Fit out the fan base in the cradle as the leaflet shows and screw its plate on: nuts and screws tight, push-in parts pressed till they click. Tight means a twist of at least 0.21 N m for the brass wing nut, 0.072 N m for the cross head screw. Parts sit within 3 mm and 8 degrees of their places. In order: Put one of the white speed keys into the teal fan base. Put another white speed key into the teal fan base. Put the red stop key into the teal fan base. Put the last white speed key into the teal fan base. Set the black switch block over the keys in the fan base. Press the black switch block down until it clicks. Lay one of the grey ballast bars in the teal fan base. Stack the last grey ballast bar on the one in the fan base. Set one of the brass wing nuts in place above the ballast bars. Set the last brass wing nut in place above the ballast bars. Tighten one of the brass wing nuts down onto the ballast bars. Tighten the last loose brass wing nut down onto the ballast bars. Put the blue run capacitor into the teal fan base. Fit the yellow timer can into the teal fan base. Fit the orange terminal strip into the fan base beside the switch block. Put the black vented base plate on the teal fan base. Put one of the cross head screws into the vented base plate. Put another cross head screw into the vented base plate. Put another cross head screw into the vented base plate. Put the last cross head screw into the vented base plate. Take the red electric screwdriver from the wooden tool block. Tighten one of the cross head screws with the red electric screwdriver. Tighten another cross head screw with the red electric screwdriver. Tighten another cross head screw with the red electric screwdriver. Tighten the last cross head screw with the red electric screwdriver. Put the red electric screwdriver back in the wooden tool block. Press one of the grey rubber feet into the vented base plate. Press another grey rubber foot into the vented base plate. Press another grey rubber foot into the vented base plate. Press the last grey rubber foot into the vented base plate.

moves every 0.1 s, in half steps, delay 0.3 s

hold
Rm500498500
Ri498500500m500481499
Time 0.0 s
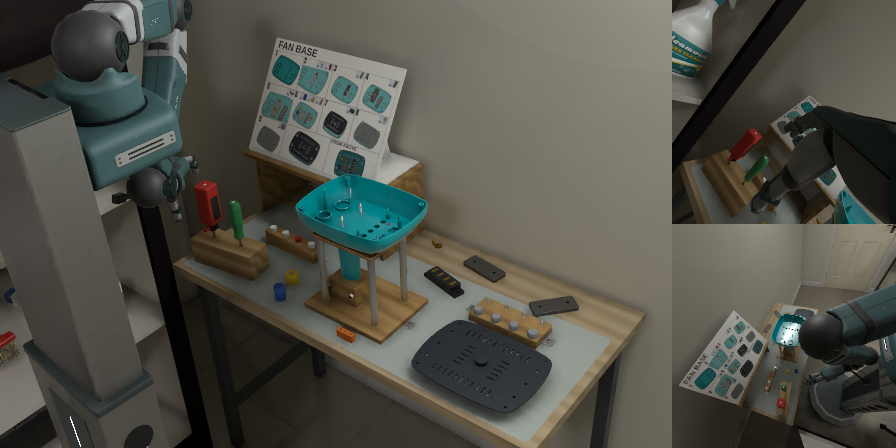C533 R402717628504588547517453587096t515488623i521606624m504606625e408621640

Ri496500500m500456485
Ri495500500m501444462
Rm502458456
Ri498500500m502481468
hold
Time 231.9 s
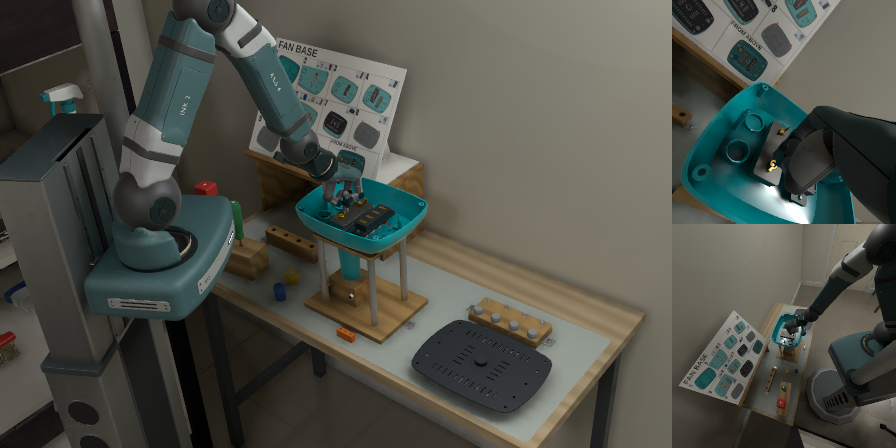C533 R489732623500600500576500564000t521544580i517549625m506544575e439600576

R500500485500502500500
R499500486
R497500486500502500500i500499500
R495500487i500499500
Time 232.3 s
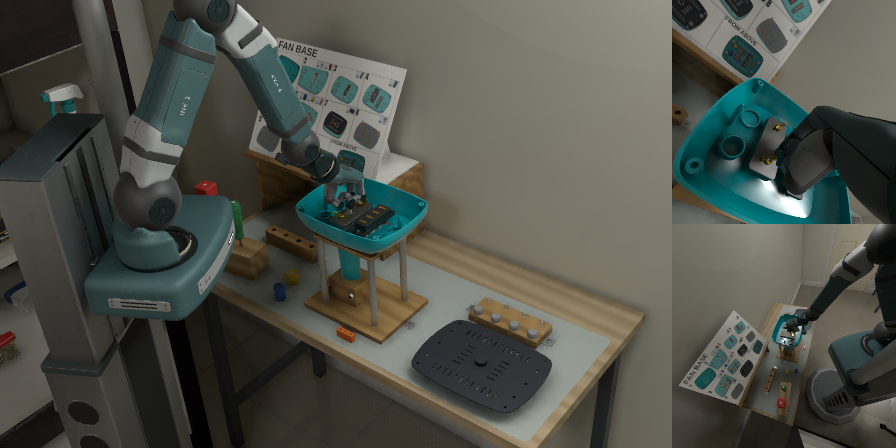C533 R489732621500600500578500563000t521544580i516552626m506544575e439600575

R493500488i500498499
R492500490
R490500491i500495499
R488500492i500496499
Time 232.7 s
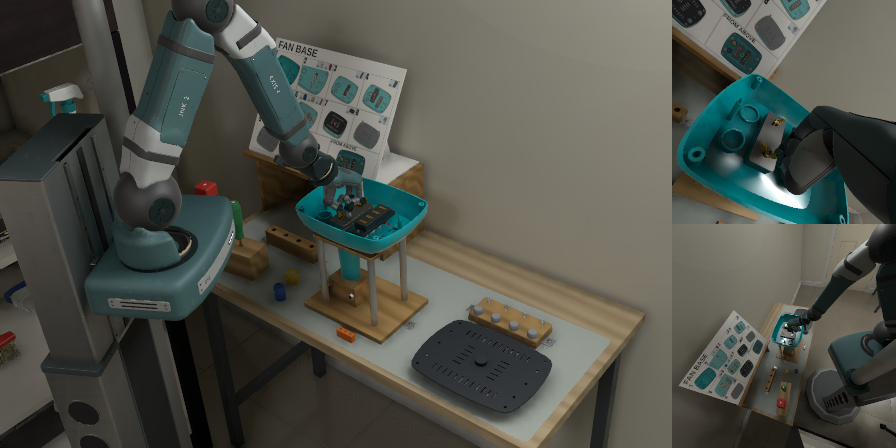C533 R489732618500600500578500562000t521544580i516553626m506544575e439599574

R487500494
R487500499500498500500
R487500501i501495498
R486500501500498500500i501494498
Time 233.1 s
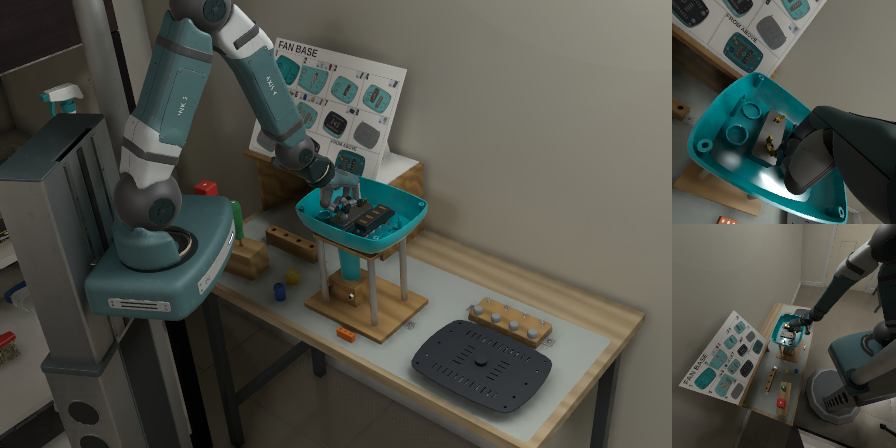C533 R487732617500600500579500562000t521544580i517551625m506544575e438599573

R486500503500496500500
R488500507i500497499
R491500510500496500500i500497499
R491500510500496500500i500498499
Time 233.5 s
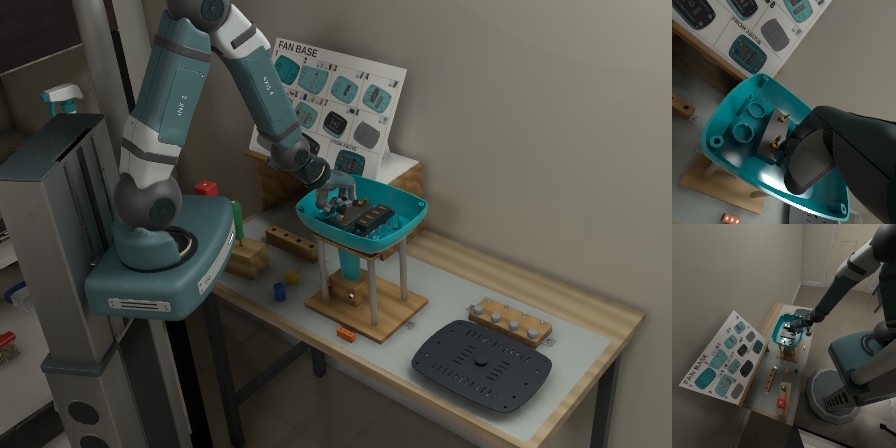C533 R485732617500600500578500563000t521544580i517548625m506544575e437598573

R492500512
R494498513500498500500
R499498513500496500500
R501500513i499503501
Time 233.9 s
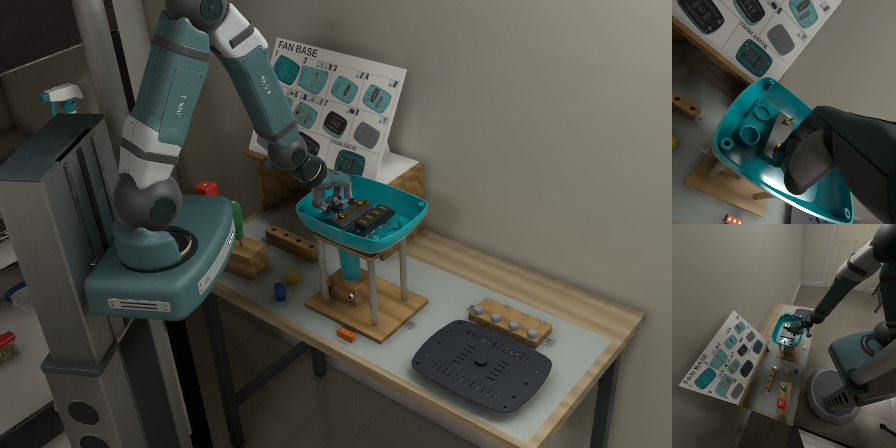C533 R483732618500600500576500565000t521544580i518545623m506544575e437598574

R501500513i499504502
R503500512500498500500i499505502
R507500512i499503501
R508502510i499504501
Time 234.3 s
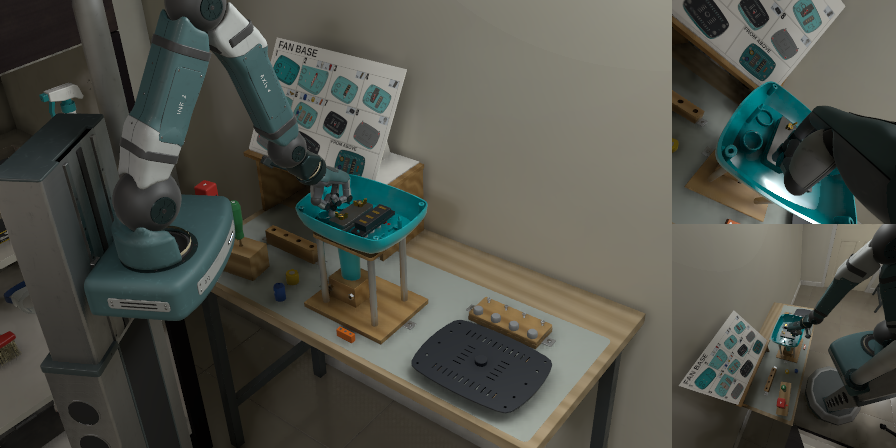C533 R482732621500600500575500567000t521544580i518544623m506544575e436599575

R508502510i499504501
R509502507i499506502
R513500506500502500500
R514500503i499507503
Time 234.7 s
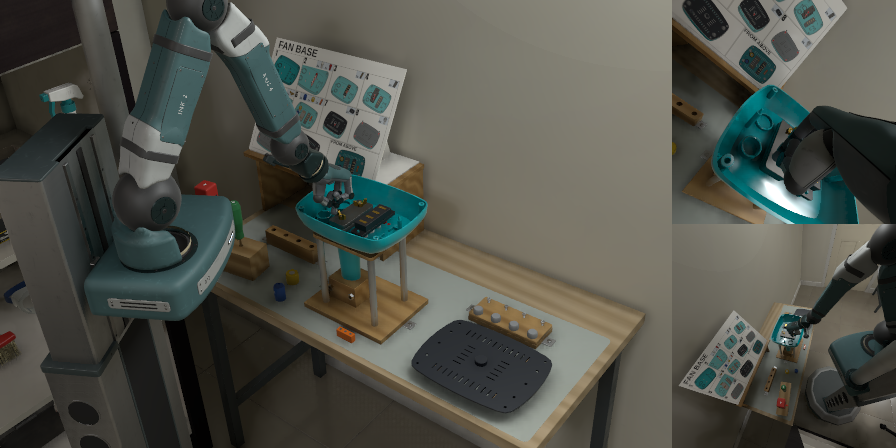C533 R483732623500600500574500567000t521544580i518544623m506544575e437599576

R513500501i499506502
R513500499500502500500
R514500497
R512500493500504500500i499504501
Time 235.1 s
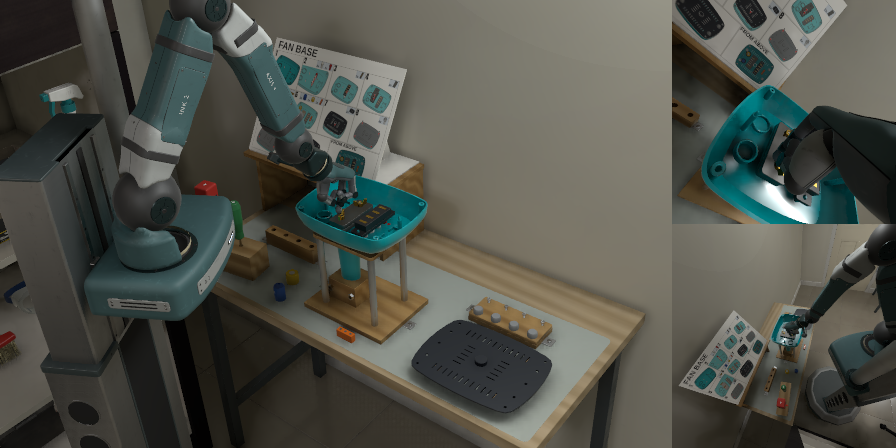C533 R486732624500600500575500567000t521544580i517548624m506544575e438600577

R512500491
R509498490500504500500i499505502
R508498488i499506502
R506500487500502500500
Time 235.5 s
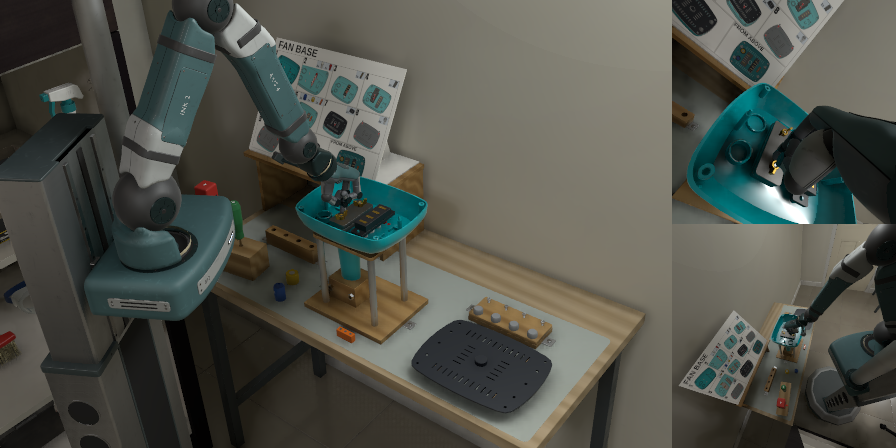C533 R488732623500600500576500565000t521544580i517547624m506544575e439600577

R505502490500502500500
hold
R500500496
Ri500499500
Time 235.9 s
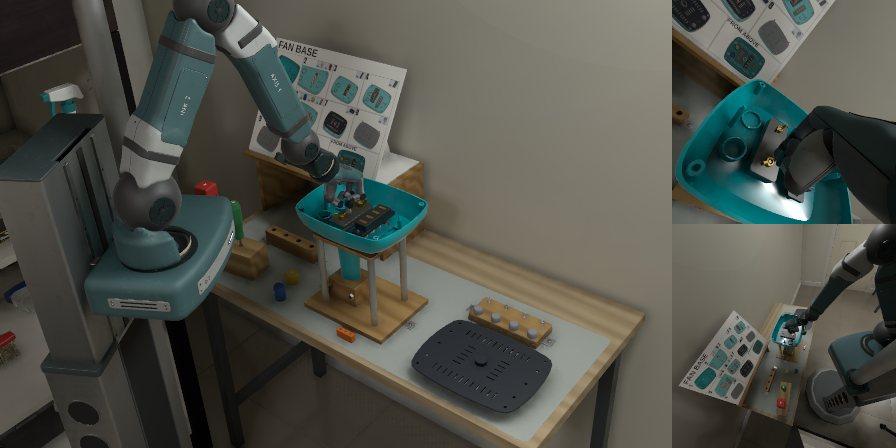C533 R489732622500600500577500563000t521544580i516553626m506544575e439600576

hold
Ri500498499
hold
R500500496i500497499
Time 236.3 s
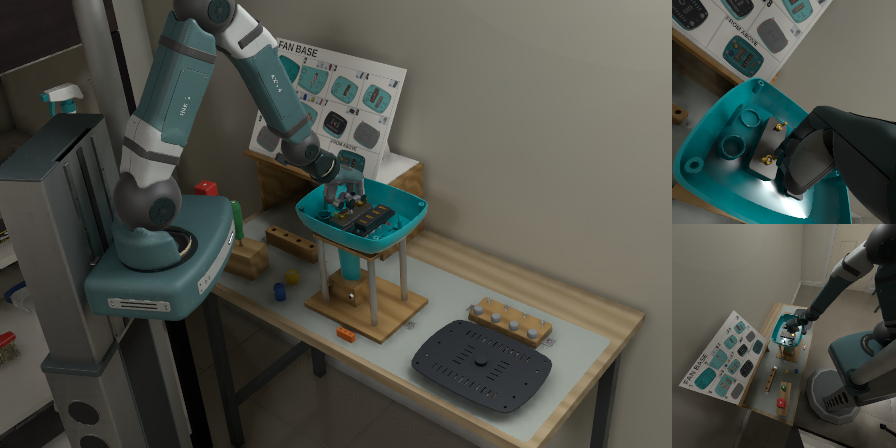C533 R490732621500600500577500563000t521544580i516554626m506544575e439600575

R499500492500502500500i500495499
R499498487i501494499
R497498488500502500500
R496500489i501494498
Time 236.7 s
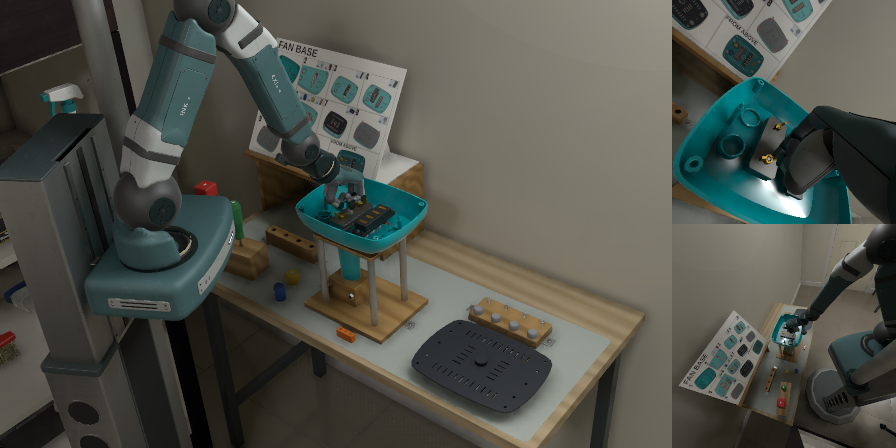C533 R490732621500600499578500563000t521544580i516553626m506544575e440600575

R493500488500502500500i501494498
R491500488
R490498491
R490500491
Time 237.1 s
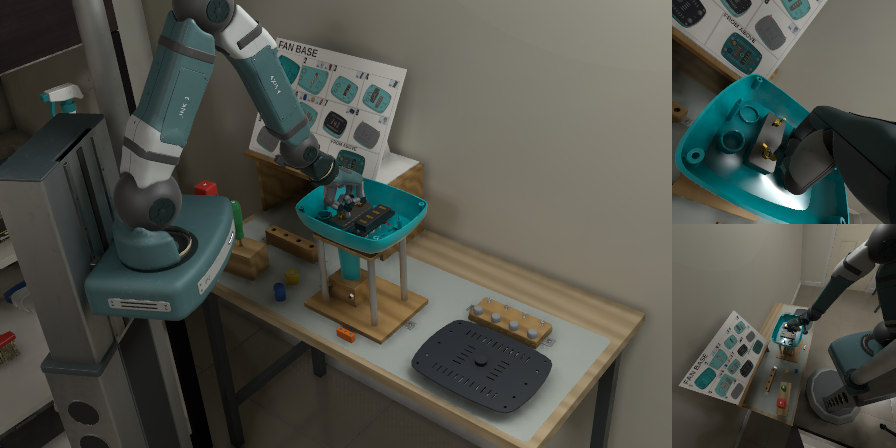C533 R489732619500600500578500562000t521544580i517549625m506544575e439600574

R487500494500498500500
R486500497
R487500499500498500500
R487500501500498500500
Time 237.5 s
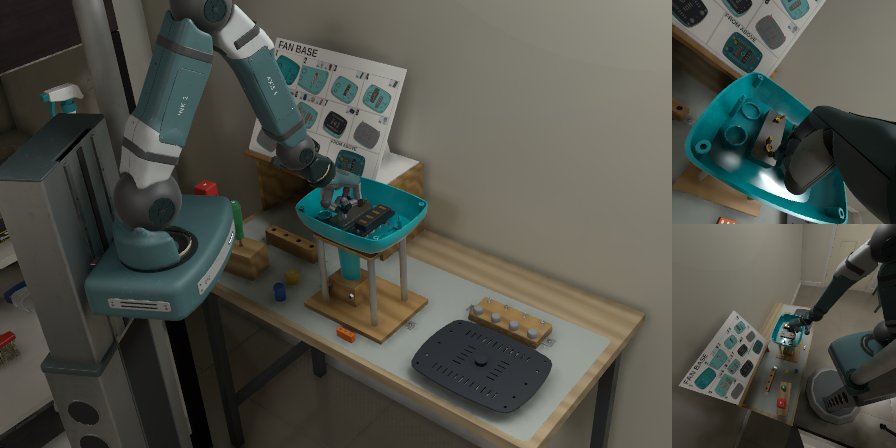C533 R487732617500600500579500562000t521544580i517547624m506544575e438599574

R486500503500498500500
R487500505500496500500
R488500509i500499500
R491500510500496500500
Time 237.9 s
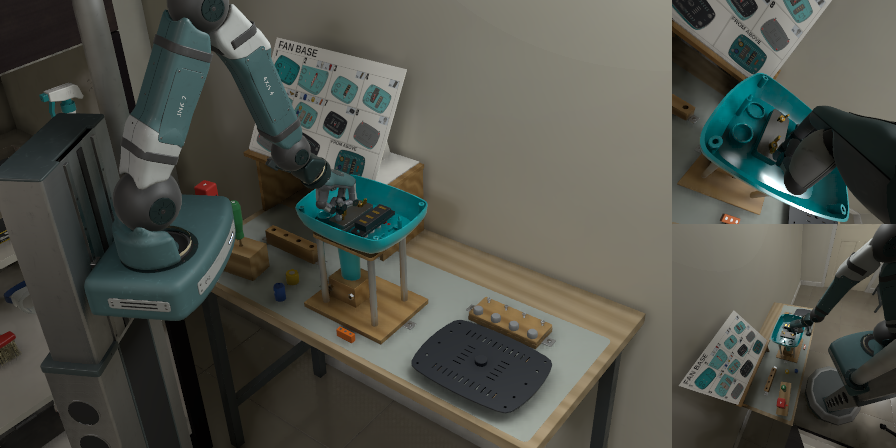C533 R485732617500600500578500563000t521544580i517546624m506544575e437598573

R492500512
R495500515500496500500i499502501
R498500516i499503501
R501500514500498500500i499504502
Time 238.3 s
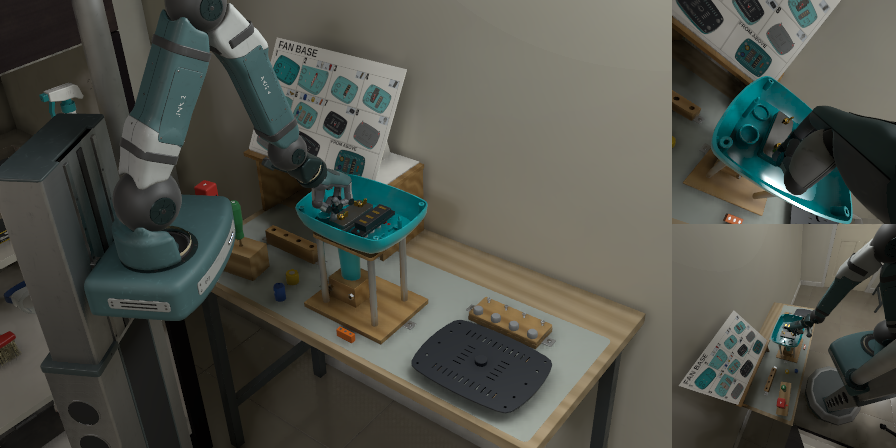C533 R483732618500600500576500565000t521544580i518544623m506544575e437598574

R503498514i499503501
R506498515502498499500i498507502
R508498514i498507502
R509500512i498506502
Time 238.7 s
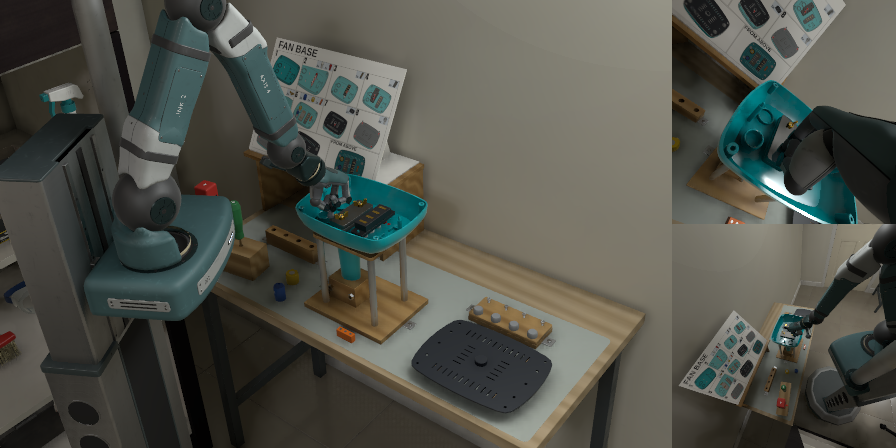C533 R482732620500600499575501566000t521544580i518542622m506544575e436599575

R508500510i500500501
R507500508i500498500
R509500505i500499500
R512500504
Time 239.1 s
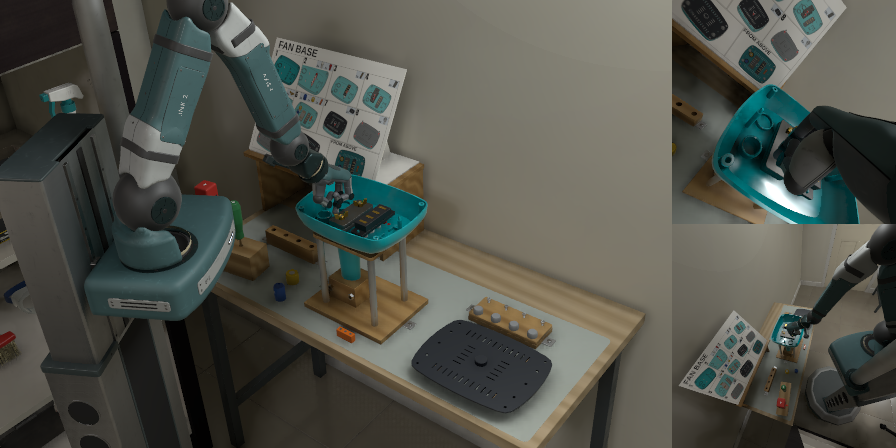C533 R483732623500600500574500567000t521544580i517549625m506544575e437599576

R513498501500502500500
R513498499
R512500497500502500500
R511500496500502500500
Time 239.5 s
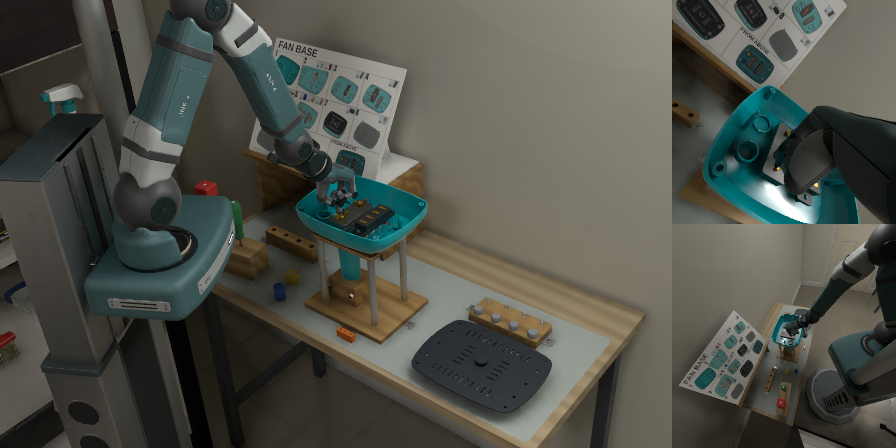C533 R486732624500600500575500566000t521544580i517548625m506544575e438600577

R510500494500502500500
R510500492500504500500
R507500491
R506500487500502500500
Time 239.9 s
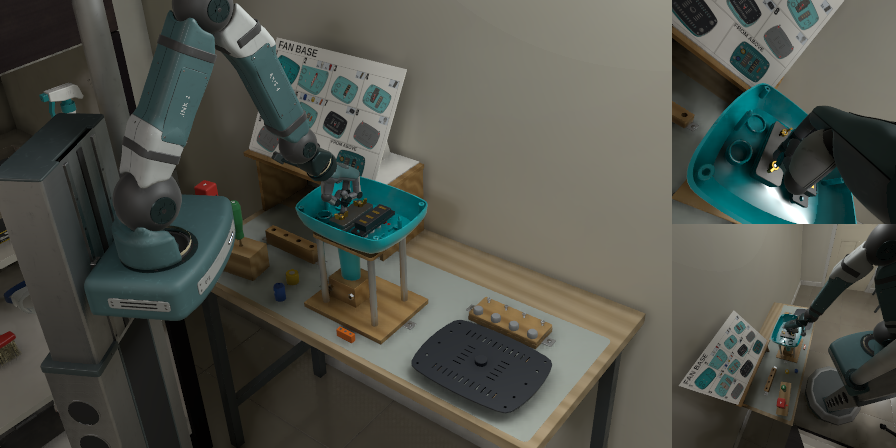C533 R488732624500600500576500565000t521544580i517548625m506544575e439600576

R507500484500502500500
R502500499500500500500
hold
hold
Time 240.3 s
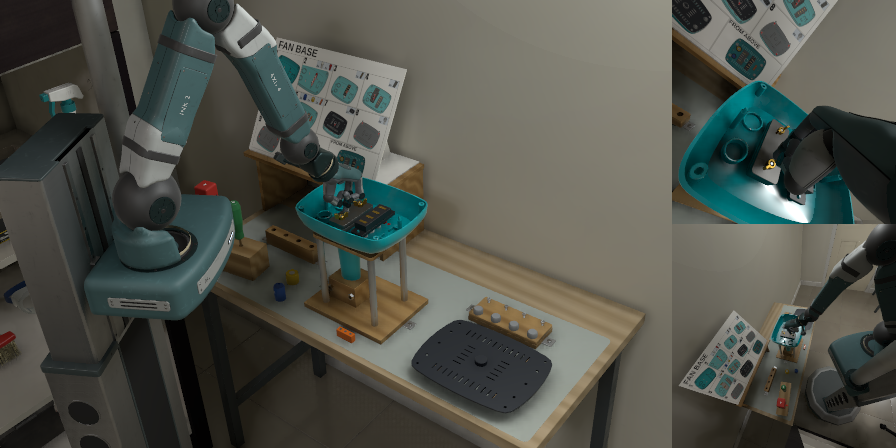C533 R489732623500600500577500564000t521544580i517548625m506544575e439600576

hold
hold
hold
R501500497
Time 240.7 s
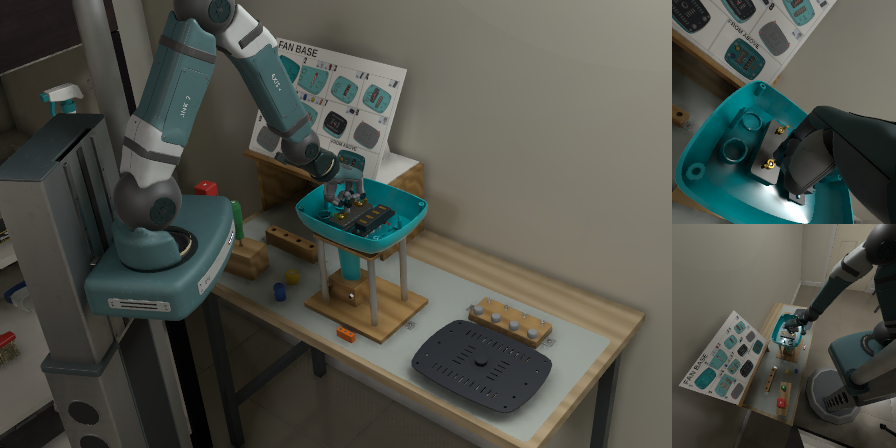C533 R489732623500600500577500564000t521544580i517548625m506544575e439600576

R502500495500502500500
R505500490i500499500
R506500487500504500500
R501500497500500500500
R502500499500500500500
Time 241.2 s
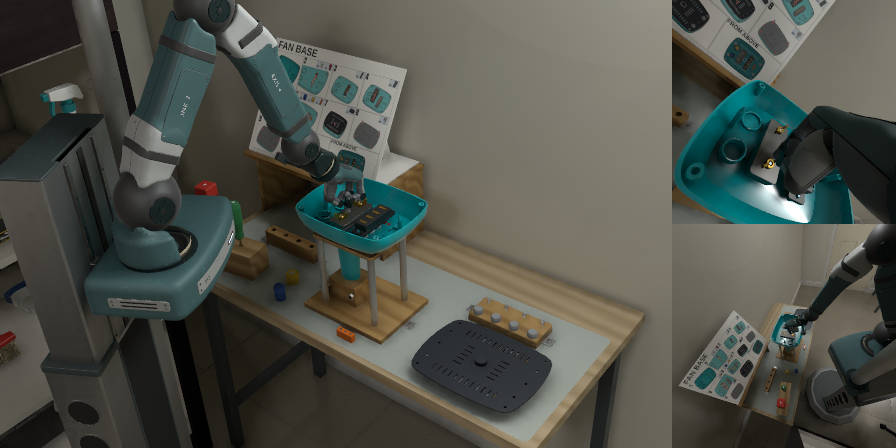C533 R489732622500600500577500564000t521544580i517548625m506544575e439600576

hold
hold
Ri500498499
hold
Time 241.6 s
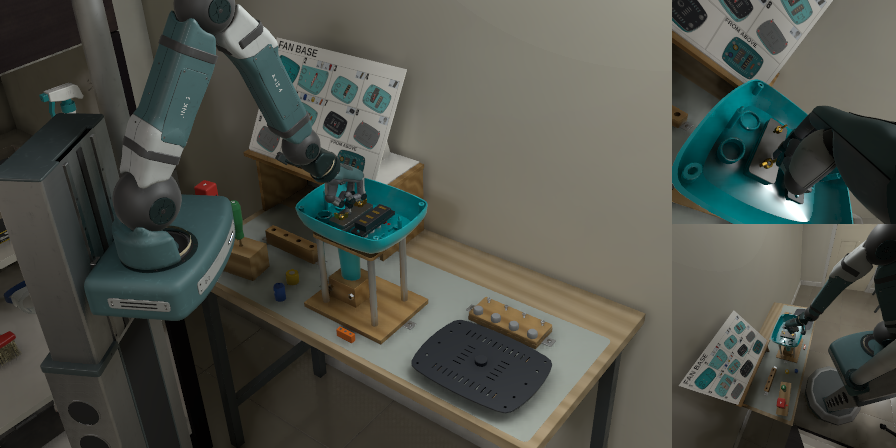C533 R490732622500600500578500563000t521544580i517548625m506544575e440600576

hold
R501492497i500500501
R500480496
R502476489
R503480481500504500500i500497499
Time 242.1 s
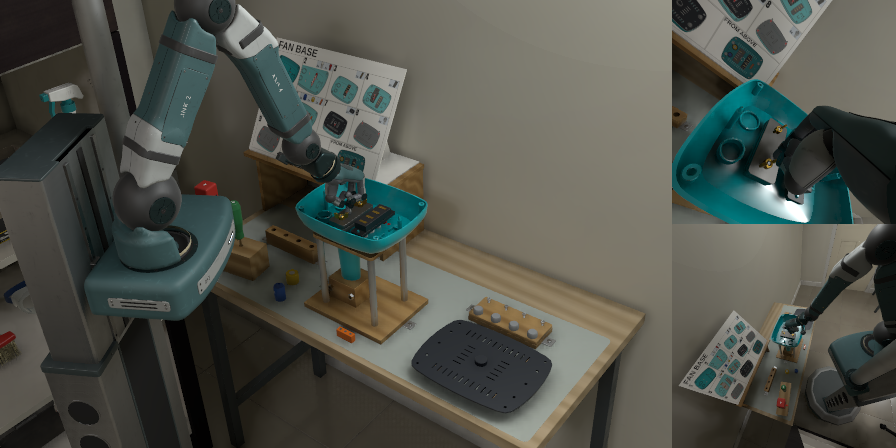C533 R490732622500600500578500563000t521544580i517548624m506544575e440600576

R504490483
R503496490500502500500i500501500
Ri500501500
hold
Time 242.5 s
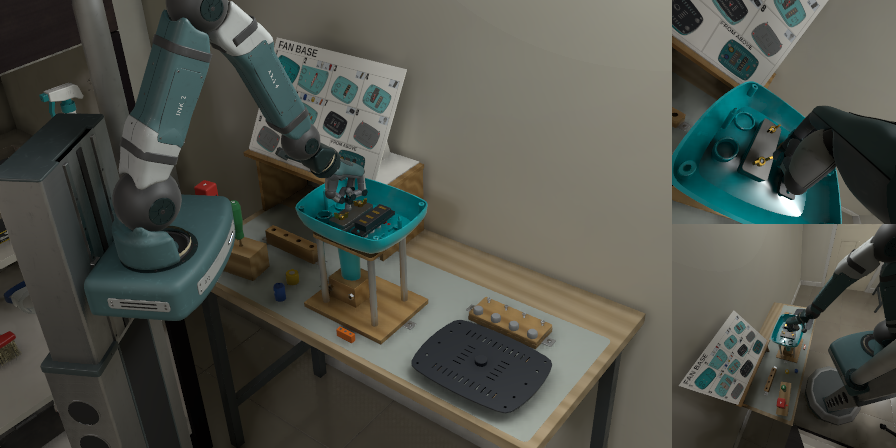C533 R490728620500600500579500562000t521544580i517547624m506544575e437598573

R500500500
Ri500502501
hold
hold
hold
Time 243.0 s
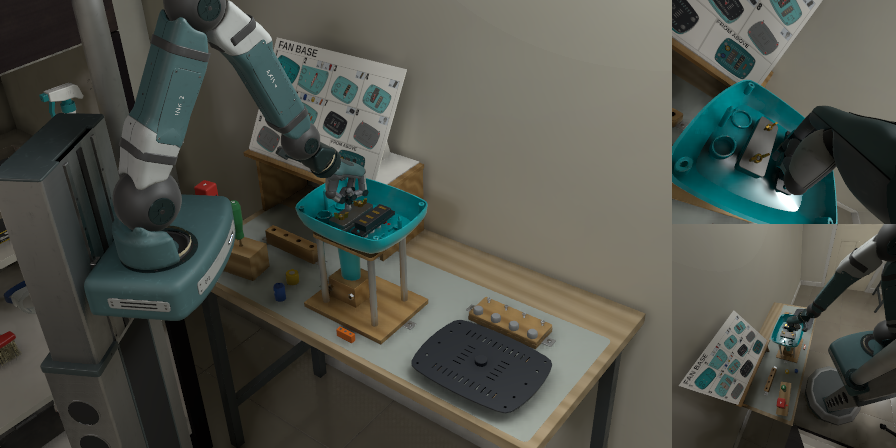C533 R491727619500600500579500561000t521544580i518546624m506544575e437598572

hold
hold
R498500501
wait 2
R499500503
R498502516500496500500
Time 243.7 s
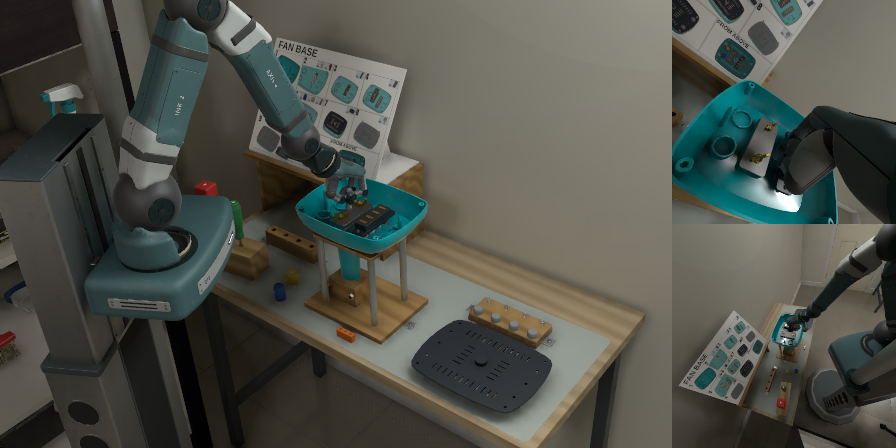C533 R491727619500600500579500561000t521544580i518548625m506544575e437598572

R495506530500492500500
R494514524
R497518510
R498518501
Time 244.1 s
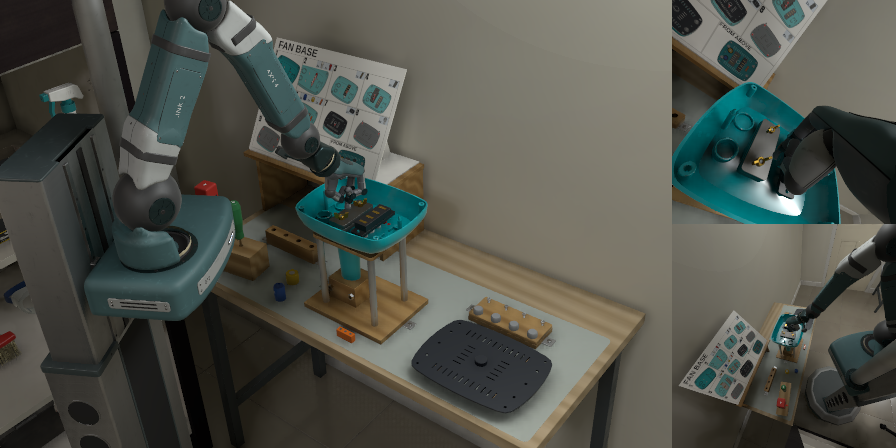C533 R490728621500600500578500563000t521544580i518548625m506544575e437598573

R499514498
R498508494
R497504486
R496500484500502500500
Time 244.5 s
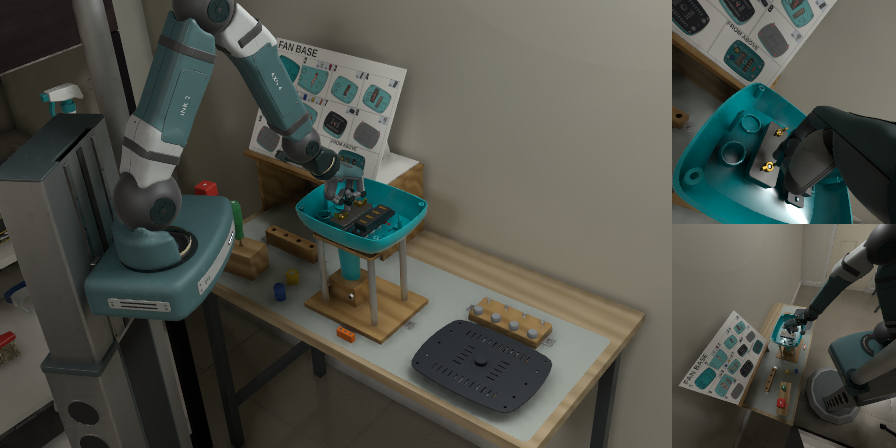C533 R490731623500600500577500564000t521544580i518548625m506544575e439600576

R496500484
R496500484500502500500
R495500483i500496499
R495502481
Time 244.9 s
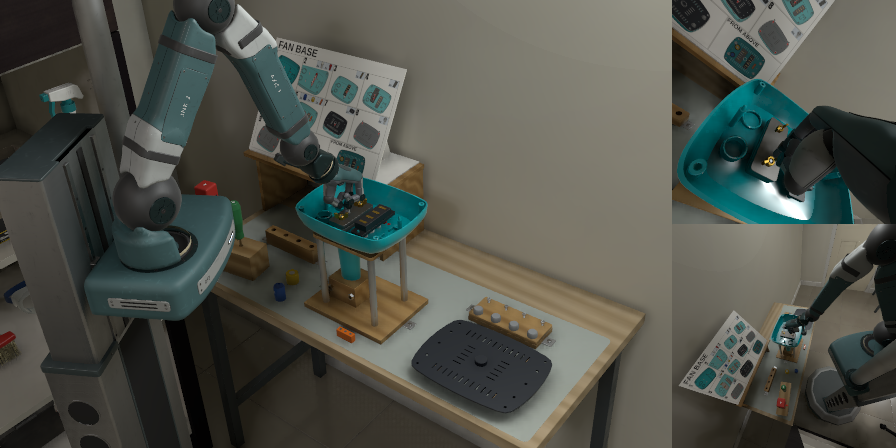C533 R489732622500600500577500563000t521544580i517551625m506544575e439600576

R495502481
R495502483i500493498
Ri500490497
Ri500488497
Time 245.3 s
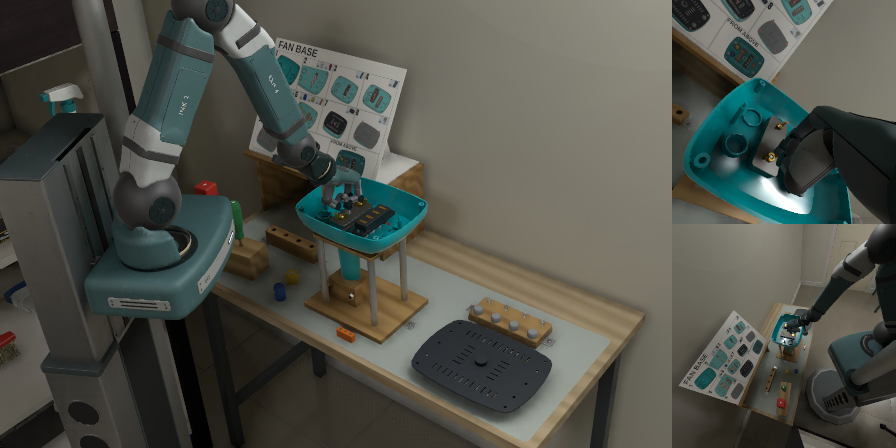C533 R488732620501600501578499563000t521544580i517556627m506544575e439599575

Ri500487496
Ri501485496
R499504486499502503500
R498502484i502485495
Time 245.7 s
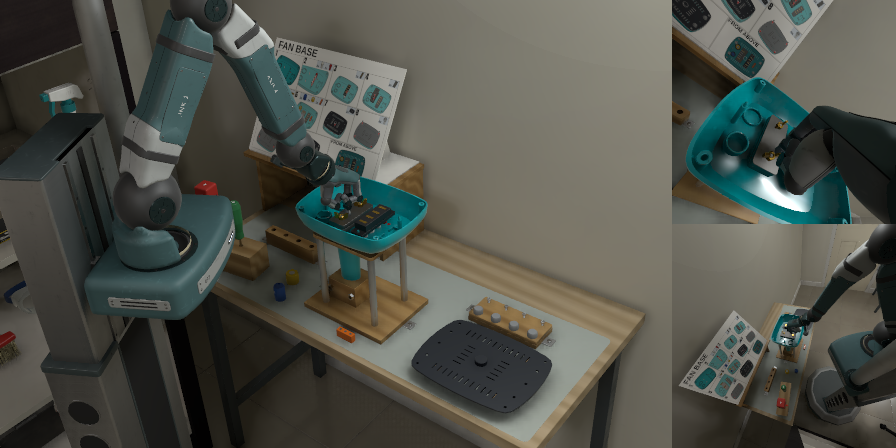C533 R488731620501600501578499563000t521544580i517557627m506544575e438599575

R498502484i502484494
Ri502482494
Ri503482494
Ri503481493
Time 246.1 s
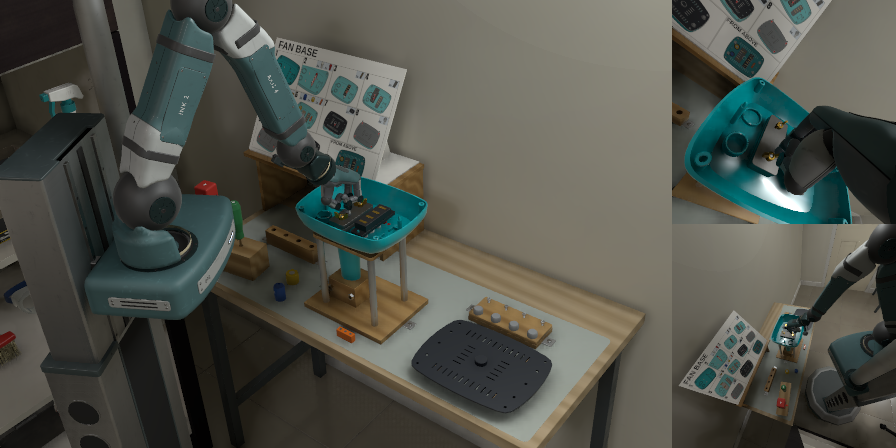C533 R488731620500600501578499563000t521544580i516556627m506544575e439599575

R495502481i504480493
R493502477i504479492
hold
Ri504477491
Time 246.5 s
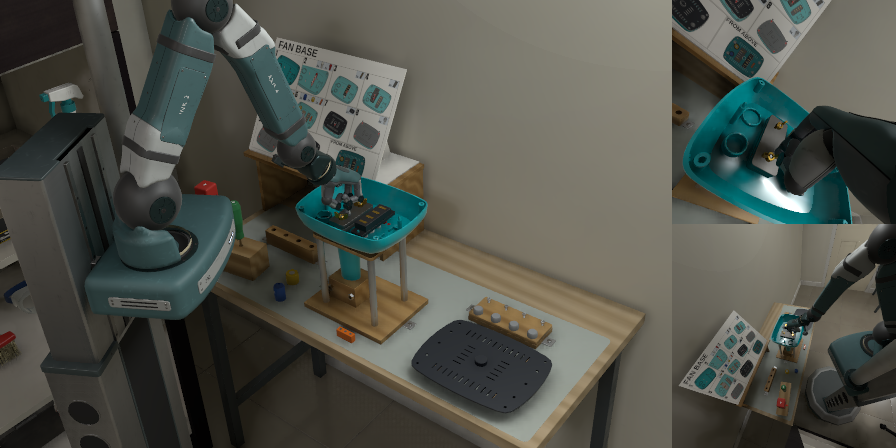C533 R488732620501600501578499563000t521544580i516554626m506544575e439599575

Ri505476491
R492502480i505476490
Ri505474489
Ri506473488
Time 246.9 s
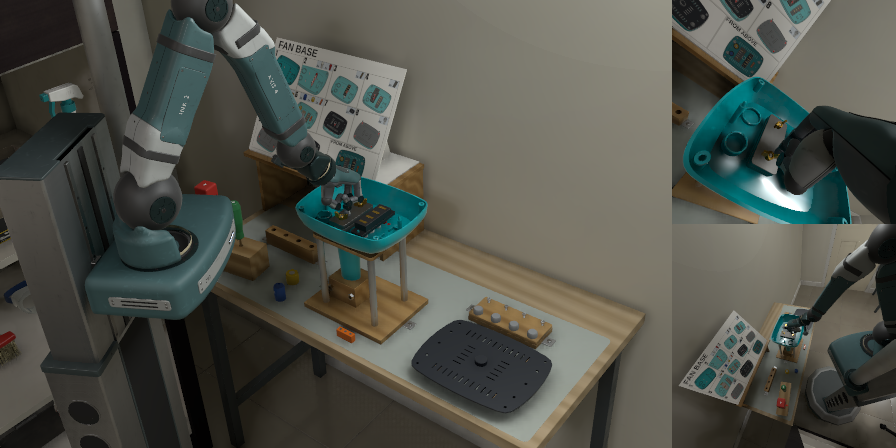C533 R488732620501600501578499562000t521544580i517555626m506544575e439599574

hold
hold
R497502488i506472487
R504502499i507471487
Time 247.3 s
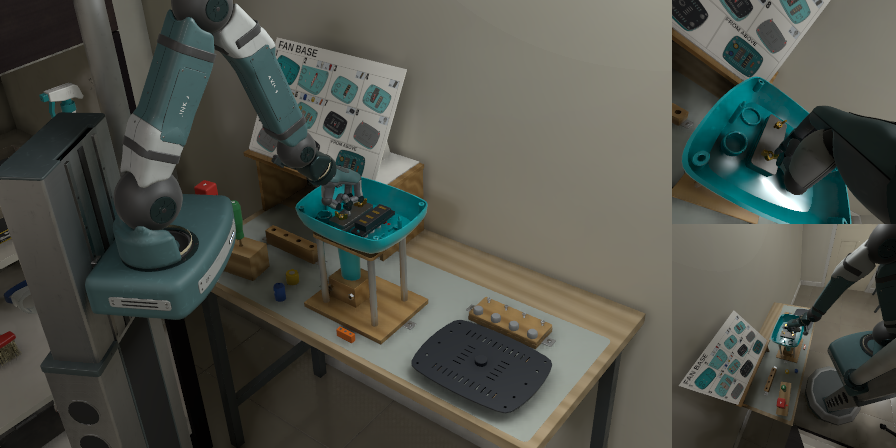C533 R488732620501600501578499562000t521544580i516554626m506544575e439599574

R507502506498498501500i507471486
R506498509
R502486506i506477487
R496476501i505482490
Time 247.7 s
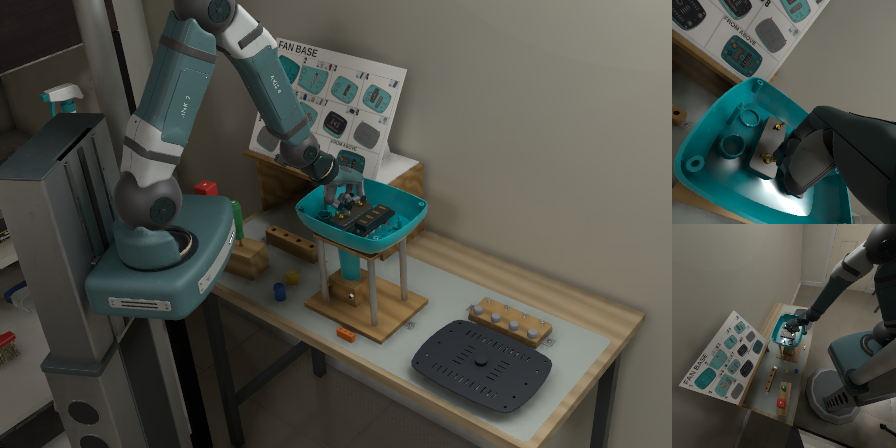C533 R490732621500600501578499562000t521544580i517546624m506544575e439600575

R496468500500500500500i504485491
R500466500i500501500
R501478502i498508504
Ri498512505
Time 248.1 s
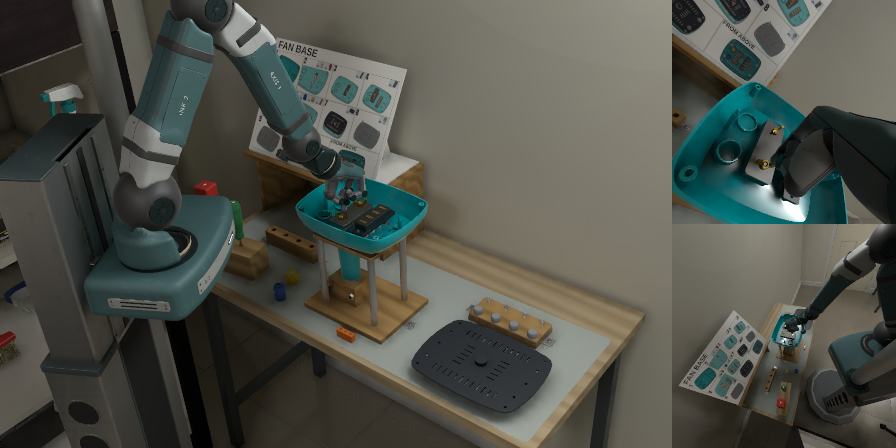C533 R490728622500600500578499563000t521542581i519537620m506544575e437598574

R500498500i498508504
Ri499505502
R501498497
R500488500
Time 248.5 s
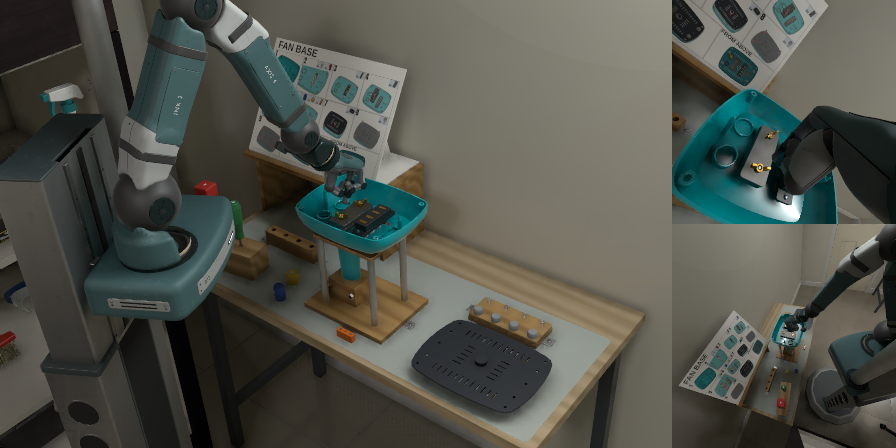C533 R490725622500600500577500563000t521544580i518545623m506544575e435597572

R500480500
R500484500
hold
hold
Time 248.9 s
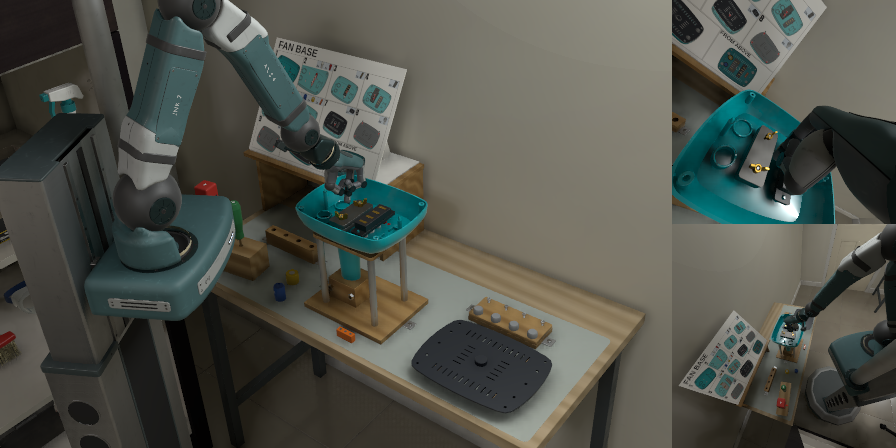C533 R490723622500600500577500563000t521544580i517547624m506544575e434597571

R500500500
hold
Rt500500508i499510503
Rt498492528i497527505
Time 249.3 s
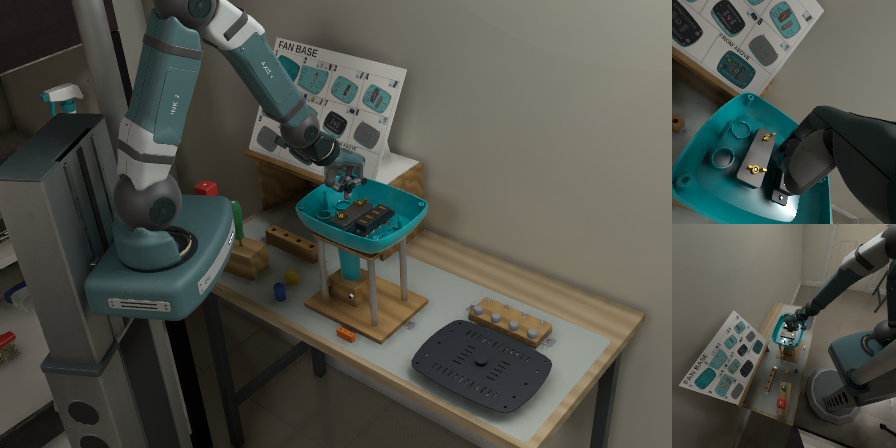C533 R490722622500600500577500563000t521544580i517547624m506544575e433596570

Rt496469542i497546502
Rt495450535i499546498
Rt496452516
Rt498471501i501519495
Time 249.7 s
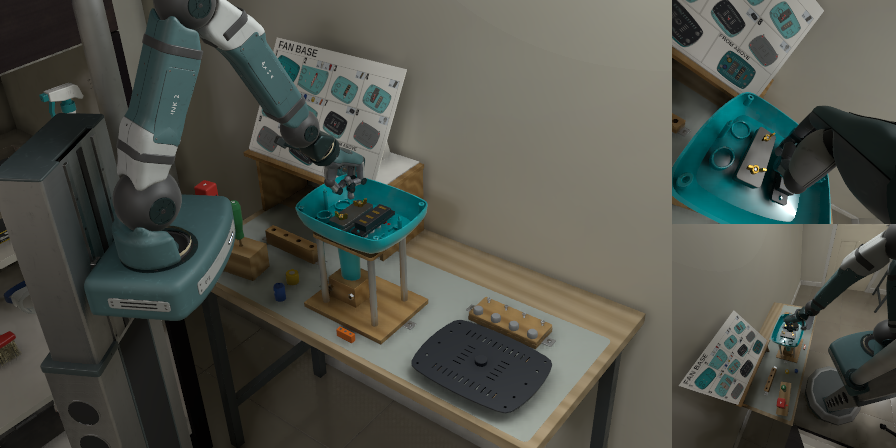C533 R490722622500600500577500563000t520542598i515563628m506544575e433596570

Rt499487497
hold
hold
Ri500504499
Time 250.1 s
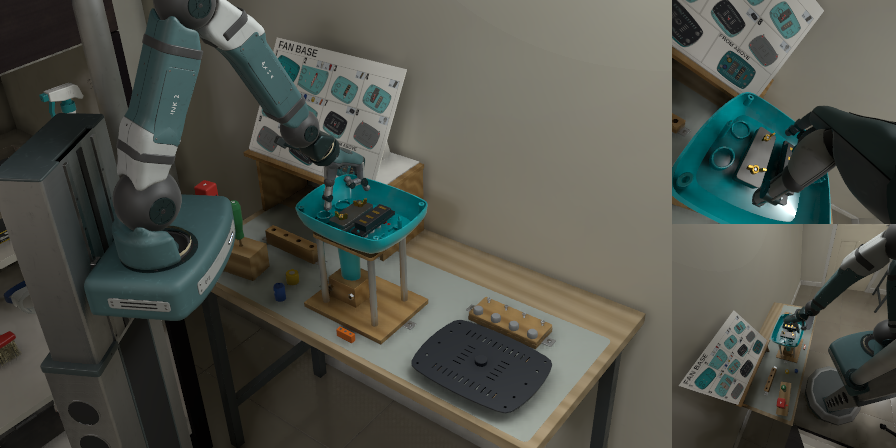C533 R490722622500600500577500563066t516492624i515602625m506544575e433596570

hold
hold
hold
hold
hold
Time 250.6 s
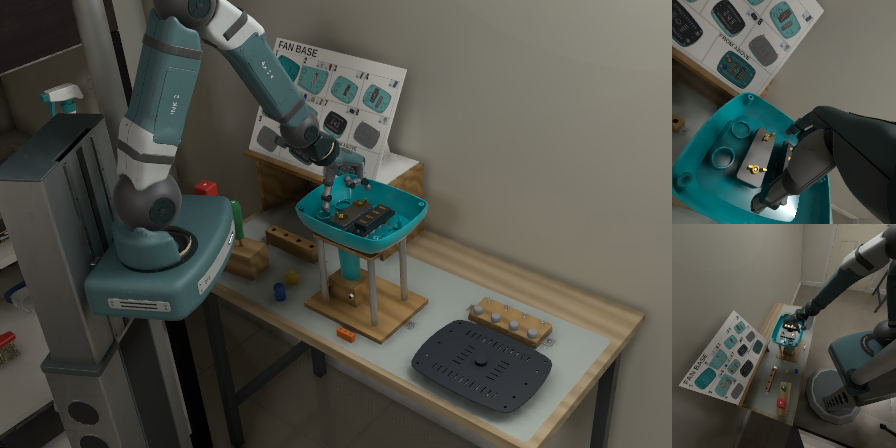C533 R490722622500600500577500563071t515488623i515605624m506544575e433596570

R476480516500492500500t500514502i500493502
R449464535500484500500t500518502i500489502
R425466549500478500500t500516501i500485501
R412480556500474500500t500511500i500488500
R403504555498472501500t500511500i500490500
